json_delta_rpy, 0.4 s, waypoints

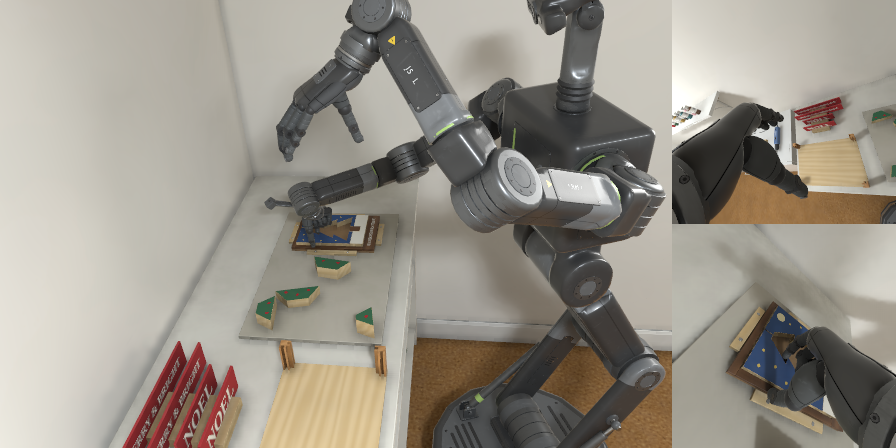R 482 -450 44, -1 1 -100, -37 -93 -1, 34, tips 15 14 124, 15 80 125, 6 44 64, -10 41 57, -22 41 52. L 503 109 620, 0 0 -100, -100 0 0, 96, tips 15 12 123, 21 -106 124, 4 -106 125, -13 -107 122, -28 -104 102. Base. Camera 616 958 1040, -12 -82 -56, -98 20 -9

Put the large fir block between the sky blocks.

{"right": {"position": {"x": 10.9, "y": 28.8, "z": 29.3}, "rotation": {"roll": -0.2, "pitch": -0.4, "yaw": 24.2}, "grip": 0.37, "thumb": {"thumb_x": 0.1, "thumb_y": -1.6, "thumb_z": 0.0}, "index": {"index_x": 0.0, "index_y": 1.2, "index_z": 0.0}, "middle": {"middle_x": 0.0, "middle_y": -0.5, "middle_z": 9.8}, "ring": {"ring_x": 0.0, "ring_y": -1.0, "ring_z": 5.0}, "little": {"little_x": 1.0, "little_y": -1.3, "little_z": 5.8}}, "left": {"position": {"x": -0.4, "y": -0.1, "z": 0.2}}, "base": {"forward": 0.1, "left": 0.0, "turn_left": 0.0}}
